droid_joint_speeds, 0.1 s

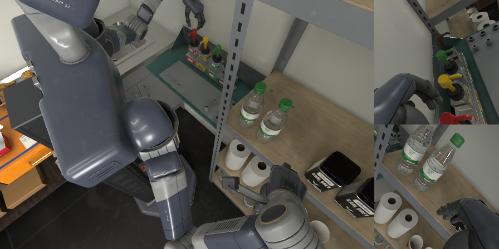R joints 107 62 -36 108 94 -115 -26, 253 -456 1225, 0 0 -100, 94 34 0, 96, tips 15 -12 123, 21 106 124, 4 106 125, -13 107 122, -28 104 102. L joints 38 71 -31 46 70 -103 -68, 584 335 1138, -5 -2 -100, -41 91 0, 38, tips 15 -20 124, 24 -73 125, 6 -73 125, -10 -40 66, -22 -39 60. Torso joints 716. Base. Camera 59 -432 1744, 23 43 -87, 82 -57 -7

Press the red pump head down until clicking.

[0.00, 0.00, 0.00, 0.00, 0.00, 0.00, 0.00, 0.00, 0.000, 0.000, 0.000, 0.000, 0.000, 0.000, 0.000, 0.000, 0.000, 0.000, 0.000, 0.000, 0.000, 0.000, 0.000, 0.02, -0.04, 0.02, 0.06, 0.00, 0.05, -0.02, 0.70, 0.000, 0.000, 0.000, 0.000, 0.000, 0.000, 0.000, 0.000, 0.000, 0.000, 0.000, 0.000, 0.000, 0.000, 0.000, 0.000, 0.000, 0.000, 0.00]
